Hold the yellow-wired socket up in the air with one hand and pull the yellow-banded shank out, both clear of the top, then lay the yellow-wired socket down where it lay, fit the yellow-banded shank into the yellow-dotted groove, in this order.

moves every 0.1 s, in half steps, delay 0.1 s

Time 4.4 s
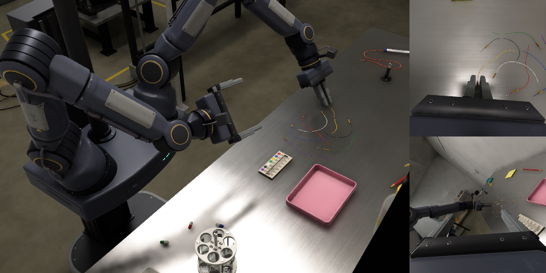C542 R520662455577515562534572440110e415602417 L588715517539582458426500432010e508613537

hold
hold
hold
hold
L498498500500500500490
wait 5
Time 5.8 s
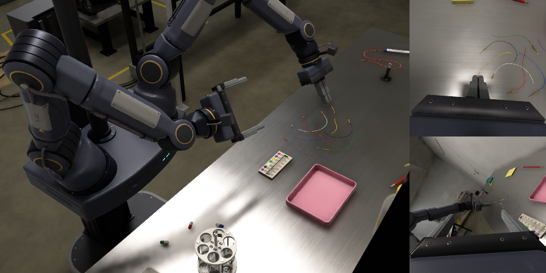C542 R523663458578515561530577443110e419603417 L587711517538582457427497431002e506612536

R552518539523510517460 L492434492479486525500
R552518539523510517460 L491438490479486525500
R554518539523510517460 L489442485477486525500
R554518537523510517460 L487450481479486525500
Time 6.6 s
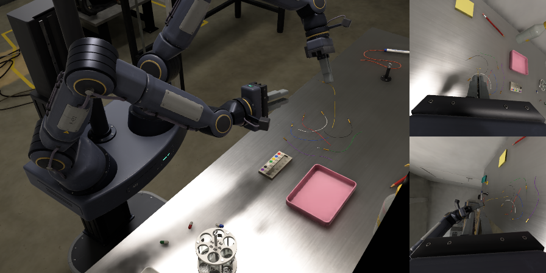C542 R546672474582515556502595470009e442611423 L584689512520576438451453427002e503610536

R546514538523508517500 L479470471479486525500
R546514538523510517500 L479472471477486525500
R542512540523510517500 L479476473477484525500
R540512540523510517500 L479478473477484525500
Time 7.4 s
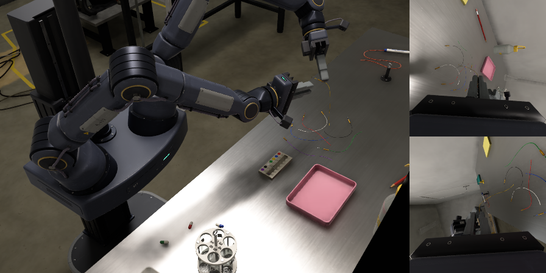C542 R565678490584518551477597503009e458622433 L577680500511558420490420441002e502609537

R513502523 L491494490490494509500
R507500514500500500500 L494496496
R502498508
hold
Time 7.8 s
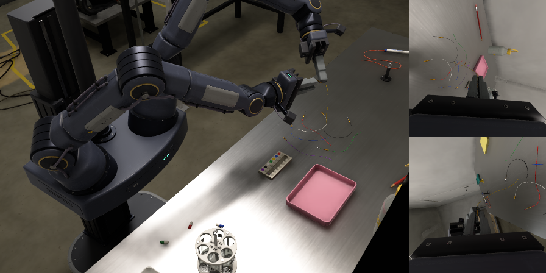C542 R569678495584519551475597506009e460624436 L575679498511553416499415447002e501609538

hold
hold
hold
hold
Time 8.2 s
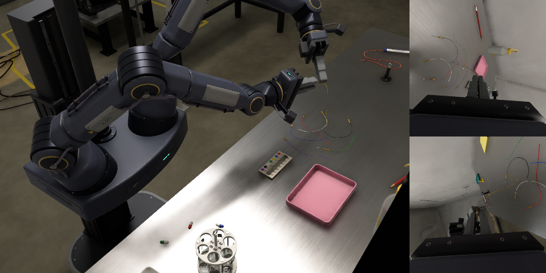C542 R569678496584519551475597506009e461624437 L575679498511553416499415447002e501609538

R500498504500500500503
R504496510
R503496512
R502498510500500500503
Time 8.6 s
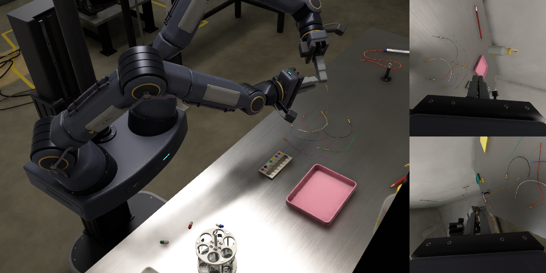C542 R569678497584519551475597506009e461625437 L575679498511553416499415447002e501609538

R500498506500500500503
R500498504500500500497
hold
hold
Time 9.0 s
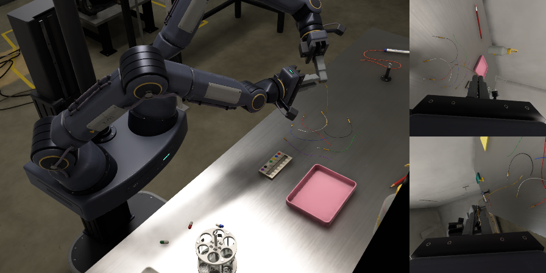C542 R570678498584519551475597506012e461625438 L575679498511553416499415447002e501609538

hold
hold
hold
hold
R496498498500500498497
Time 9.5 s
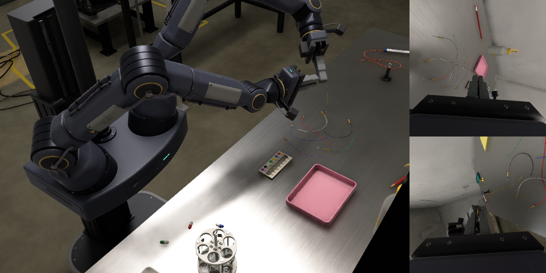C542 R570678499584519551475597506007e461625438 L575679498511553416499415447002e501609538

hold
R498498500
R498498500
hold
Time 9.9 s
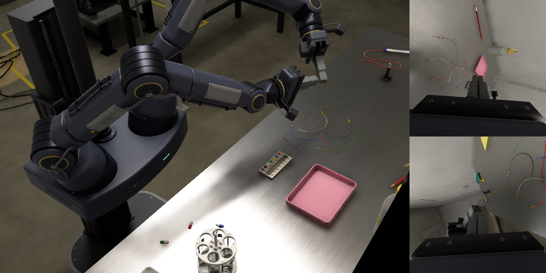C542 R570678499584518551476597506000e462625438 L575679498511553416499415447002e501609538

hold
hold
R494496500
R492496502
R488494505
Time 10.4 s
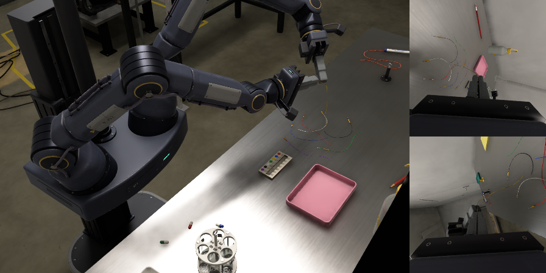C542 R570678498584518551476597506000e461625439 L575679498510553416499415447002e501609538

R484494507500500500500
R482494507
R484494505
R486494503
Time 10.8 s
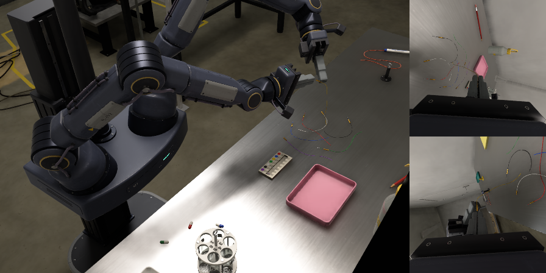C542 R567677500584518551475597506000e460623440 L575679498511553416499415447002e501609538

R486496501
hold
hold
hold
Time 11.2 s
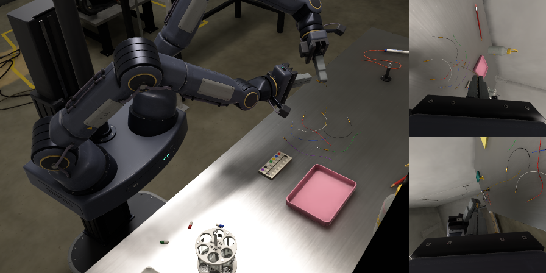C542 R566677500584518551475597506000e459622440 L575679498511553416499415447002e501609538

hold
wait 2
R493510488490500506500 L508498496508506490500
R487522477477500511500 L518498495517510483500
R483528469471502515500 L524500493521514477500
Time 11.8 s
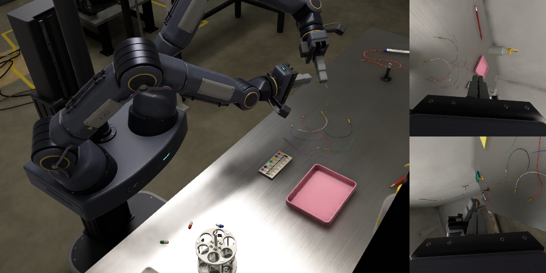C542 R565678499584521550474596503000e458621440 L576679498511554417496416445002e502609538

R482532467467502516500 L526504493521514473500
R480532465467500516500 L524508493523516473500
R480532463467500516500 L522512493523516473500
R480530461467502516500 L520518495523514473500
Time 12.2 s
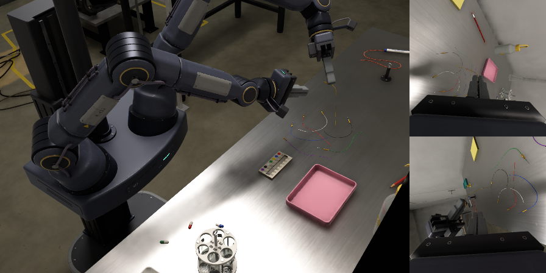C542 R562684493581540543464592483000e455618440 L582680496512565425476428435002e503609535

R480528461465502516500 L518522497523514473500
R480526461467502516500 L514526501523516473500
R480526459467500516500 L512530505523516473500
R480526457467500516500 L509536510523516471500
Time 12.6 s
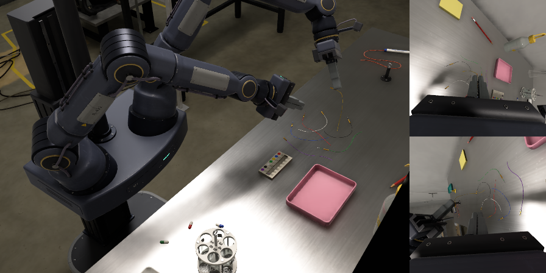C542 R559691485576558530454580462000e453616440 L586685496518574435457446428002e504610532

R478526457467502516500 L507540516523514471500
R478524459467502516500 L505544524521514473500
R476522459467500516500 L502550532521514475500
R478522455467500516500 L500558542523516475500
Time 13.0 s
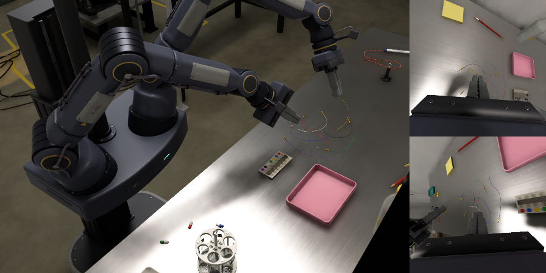C542 R555696476568572514445563445000e452615441 L588694499526579445440469426002e504610531

R476522453465502516500 L496564548523516473500
R476520453467502516500 L493560554521514475500
R474518455467502514500 L493556554517510479500
R478516457471502513500 L494544544511506489500
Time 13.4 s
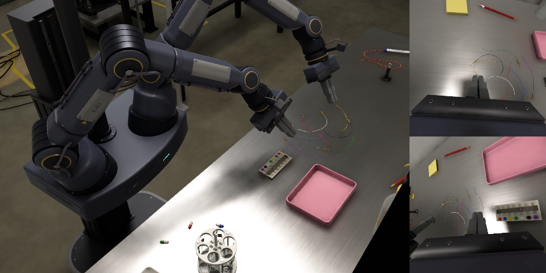C542 R551701466559581496439542433000e452615443 L588706509535582455428492431002e505611534

R482514467477500511500 L494534534504502496500
R489508477488500507500 L495522524
L495512514500500500510
L498502506500500500508
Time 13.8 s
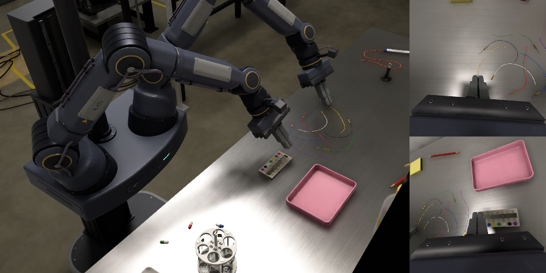C542 R547704459553583482436525428000e453616445 L588715517538582458426499432002e507613537

hold
hold
hold
hold
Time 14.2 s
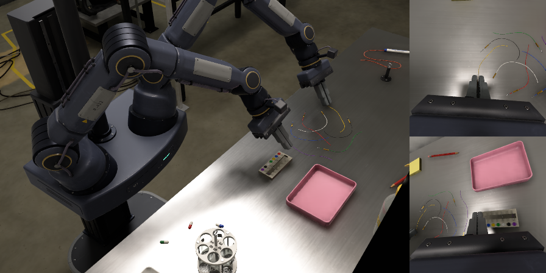C542 R547704459552583482436525428000e453616445 L588715517538582458426499432011e508613538

hold
hold
R487504489488502505500 L496478500
R477512479475502511500 L498456500500500498500
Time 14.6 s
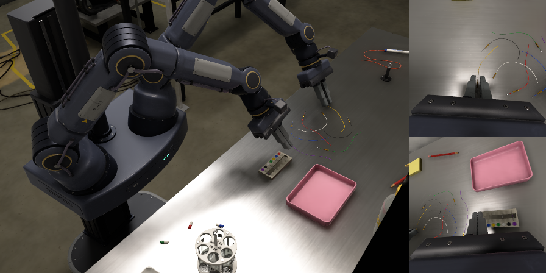C542 R547704459552583482435525428000e453616445 L588715517538582458426499432009e508613537

R473516477469502515500 L500428498496500494500
R475518477471502515500 L500412494492500492540
R483518483479502511500 L502410494489502487540
R490516492488502505500 L502424492489502487540
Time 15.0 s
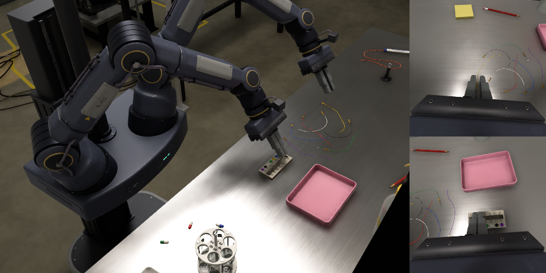C542 R543708454544582464433503426000e454618451 L588700517542579455426500432009e501608539

R494510498 L502452494492500492540
R496502500 L500480496496500496530
hold
L498500500500500500500
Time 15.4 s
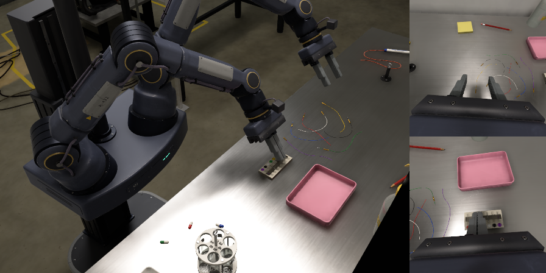C542 R542710454542582461433500426000e456619453 L589692516546574451426501433050e496606541

hold
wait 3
R498504498
R498510498
R498514498502498500500
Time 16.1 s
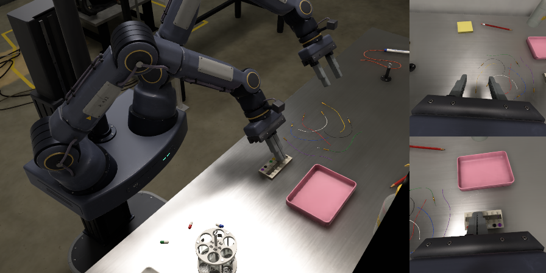C542 R542710454542582461433500426000e456619453 L589692516546574451426501433050e496606541

R498510500
R496508500
R496508500
R498506500
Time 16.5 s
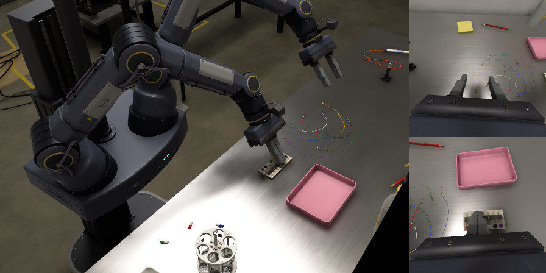C542 R542713453543582462433500426000e457620453 L589692516546574451426501433050e496606541

R498502500500500500507
hold
hold
hold
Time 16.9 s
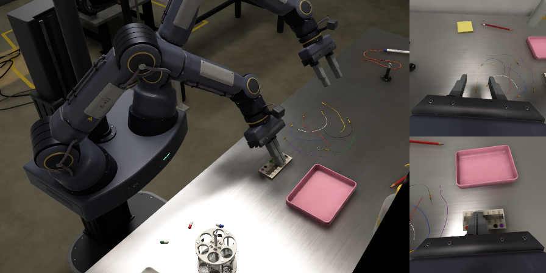C542 R542714454542582462433500426000e457620453 L589692516546574451426501433050e496606541

hold
hold
hold
hold
R498492500
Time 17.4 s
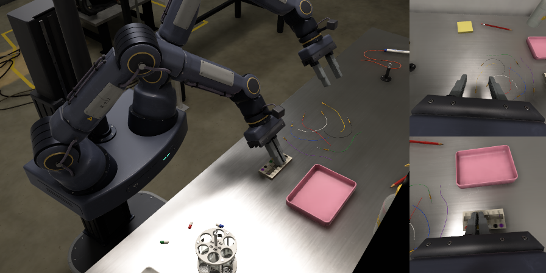C542 R542714454542582462433500426004e457620453 L589692516546574451426501433050e496606541

R498482500
R494466502
R490452506500500500540
R479434517500500500540
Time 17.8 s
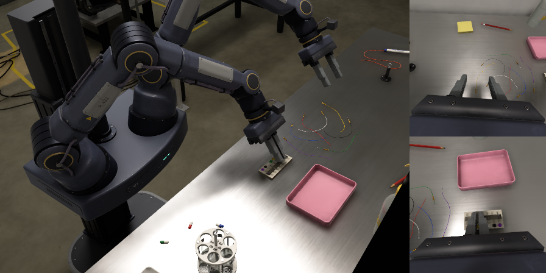C542 R542709454543582462433500426004e456619453 L589692516546574451426501433050e496606541

R473424525500500498540
R469428526500500500540
R475444519500500500539
R485466511 L498498500
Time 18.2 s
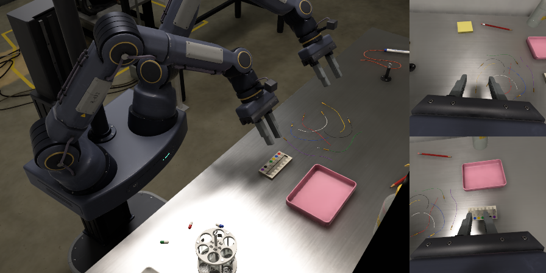C542 R537695458543582462433500425033e449613451 L589692516546574451426501433050e496606541

R492488504
hold
hold
hold
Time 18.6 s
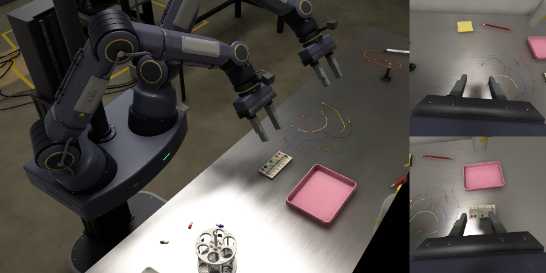C542 R536692459543582462433500425050e446611451 L589692516546574451426501433050e496606541

hold
hold
hold
hold
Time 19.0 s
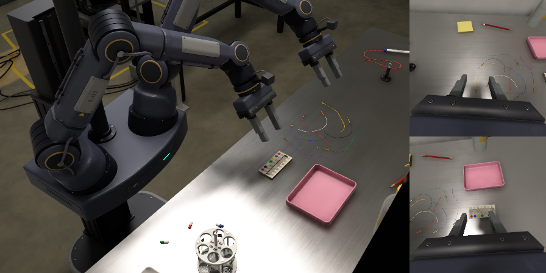C542 R536693459543582462433500425050e446611451 L589692516546574451426501433050e496606541

hold
hold
hold
hold
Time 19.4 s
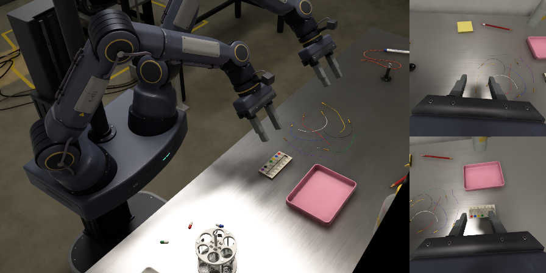C542 R536693459543582462433500425050e446611451 L589692516546574451426501433050e496606541

done
